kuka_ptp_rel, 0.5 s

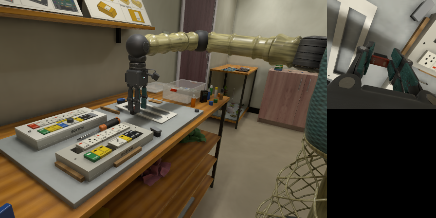R joints 97 60 81 102 93 86 -101, 739 -367 876, 0 0 -100, 61 79 0, 41. Torso joints 563. Base. Camera 841 388 1138, -26 -91 -34, -97 25 5

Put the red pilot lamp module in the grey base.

PTP_REL {A1 0.62, A2 -7.57, A3 -0.54, A4 -5.71, A5 1.40, A6 0.07, A7 22.04}
GRIP(31.6)
